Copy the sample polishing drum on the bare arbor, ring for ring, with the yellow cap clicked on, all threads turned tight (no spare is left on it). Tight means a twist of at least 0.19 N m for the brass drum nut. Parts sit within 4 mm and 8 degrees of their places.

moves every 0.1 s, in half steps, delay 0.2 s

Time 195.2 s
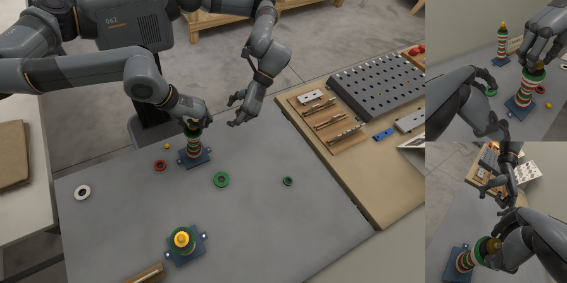C560 R495636344500600499598501522036t517521624i526573625m506573625r487540566e383596342 L526645358443582503494492599039t517492616i527416617m506457575r487460566e558615471

R499500503501412502500t500505500i499495500m500494500
R499500503503436501500
R498498501500462500500t500505500i499495500m500494500
R498498501500484500500t500501500i500499500m500499500
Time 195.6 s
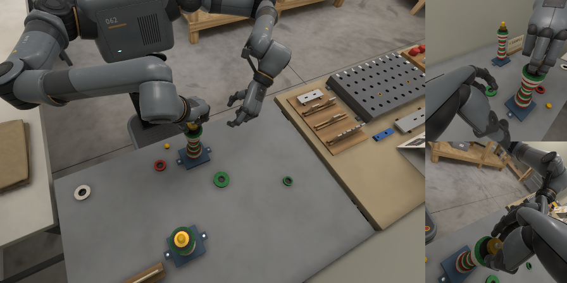C560 R494636344500600499565500576036t517521624i526573625m506573625r487540566e398601342 L526645358443582503494492599039t517492616i527416617m506457575r487460566e558615471

Rt500506498i500498499m500497498r500500499
Rt500511497i500496498m500495497r500500497
Rt501513497i500495499m500493498
R501498502500506500500m500493498r500500497
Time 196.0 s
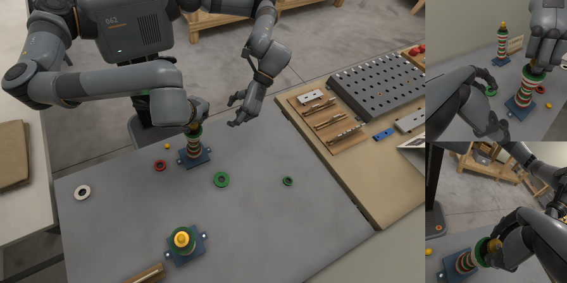C560 R494636344501600500545499589028t517523624i525568625m506569625r487540566e402602343 L526645358443582503494492599039t517492616i527416617m506457575r487460566e558615471

R501498502500520500500r500500497
R500498500500544500500t500512497i500496499e456490494
R502498499498572501500t500510498i500497499m500494498r500500497
R502498499498592501500t500508498i500498499m500495498r500500497
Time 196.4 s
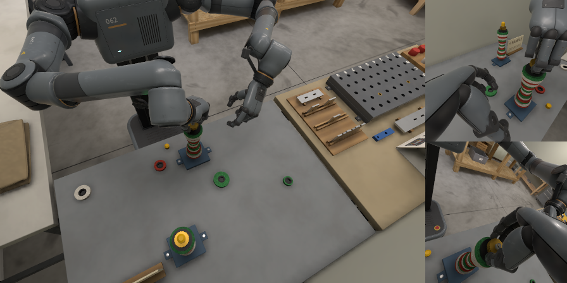C560 R494636344500600500550499586026t517525623i525566624m506568625r487540562e401602343 L526645358443582503494492599039t517492616i527416617m506457575r487460566e558615471

R502498499499602498500t500509498i500497499e420466504
R502498499501602497500t500511498i500496499m500494498r500501498
R502498499501598497500t500512497i500495499m500493497
R502498499499596498500r500501499
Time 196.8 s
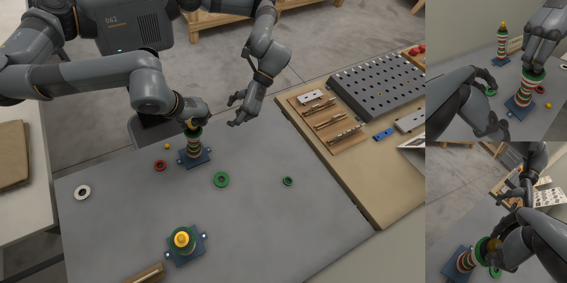C560 R495636344499600499592501540026t517525623i525567624m506569625r487540559e386597342 L526645358443582503494492599039t517492616i527416617m506457575r487460566e558615471

R502498499500596500500r500501499
R502498499500598500500m500492498r500501499
R502498499500602500500e545478501
R501498497499604498500
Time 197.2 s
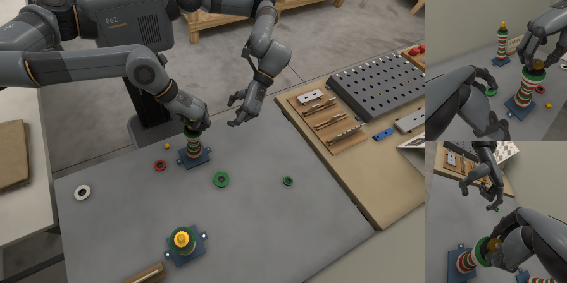C560 R495636344499600500595501469026t517526623i525567624m506569624r487541558e381590344 L527645358443582503494492599039t517492616i527416617m506457575r487460566e558615471

R501498497499602498500
R499498498500594500500t500508498i500497499m500494498r500501500e579482511
R499498498500570500500t500502500i500499500m500498500r500501500
R498496501498540501500t500499500i500501500m500501500r500499500
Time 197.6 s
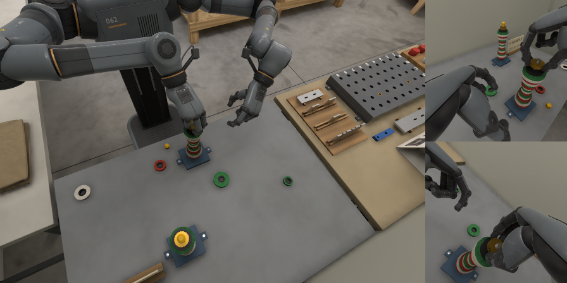C560 R496636344500600500548500412026t517526623i525567624m506569625r487542557e393587344 L527645358443582503494492599039t517492616i527416617m506457575r487460566e558615471

R497496502500504500500t500499500i500502500m500502500r500499500
R497498502501472502500t500499500i500502500m500502500
R496500500501438502500t500498500i500502500m500502500
R498500501500412500500t500497500i500502500m500502500e424512490
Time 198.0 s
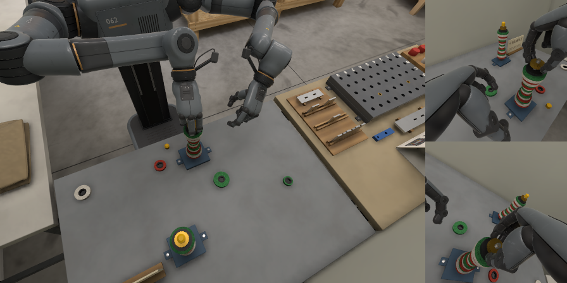C560 R496636343500600500518500402029t517524623i526569624m506571625r487542557e401585345 L527645358443582503494492599039t517492616i527416617m506457575r487460566e558615471

R498500501499400498500t500498500
R497500502500396500500r500499504
R497502502502396499500t500499500i500501500r500499505
R497500499502400499500i500501500r500498506
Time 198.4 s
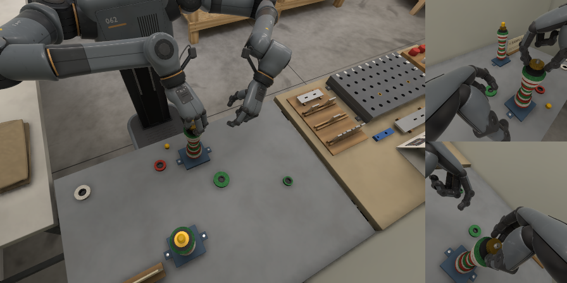C560 R495636344499600499569500427034t517522623i526571624m506573625r487542557e388587344 L526645358443582503494492599039t517492616i527416617m506457575r487460566e558615471

R499500498501404497500i500501500r500500506
R499500498501404497500m500500499
R499500498502402499500
R500500500500398500500
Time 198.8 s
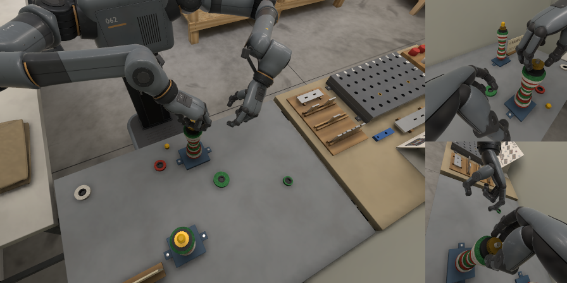C560 R495636344499600499600501493035t516521623i526572624m506573625r487540563e380592343 L526645358443582503494492599039t517492616i527416617m506457575r487460566e558615471

R500500500500398500500r500500501e574530495
R498500501503400501500t500501500i500499500m500499500
R499498503503420501500t500505500i500496500m500496500
R499500503501448502500
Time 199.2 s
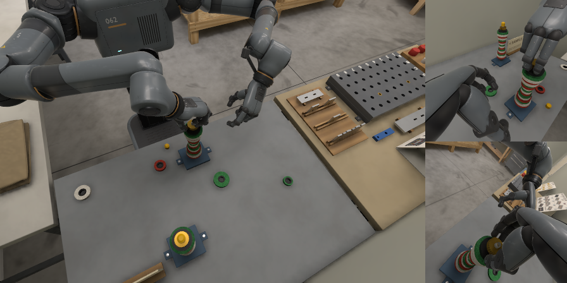C560 R494636343500600499578501562035t516521623i526573624m506573624r487541566e391599342 L526645358443582503494492599039t517492616i527416617m506457575r487460566e558615471

R498500501500484500500i500496500m500496500
R499500503500518500500t500498500i500496500m500501500e480492498
R500500500500554500500t500502500i500501500m500499500
R500500500501582502500t501507499i500499500m500497499r500500499
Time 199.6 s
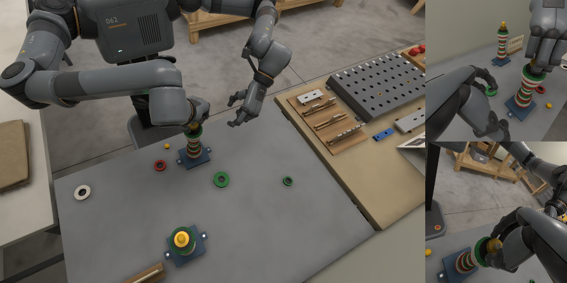C560 R495636344501600500548500588029t517523624i526569624m506570624r487541567e401601343 L527645358443582503494492599039t517492616i527416617m506457575r487460566e558615471

R501500502500598500500t501513498i500496499m500495499r500500497e423472500
R503498501499602498500t501513497i500494498m500494498
R503498501501600497500t501512497i499493498m500492498r500500497
R503498501501596497500r500500497e467456511
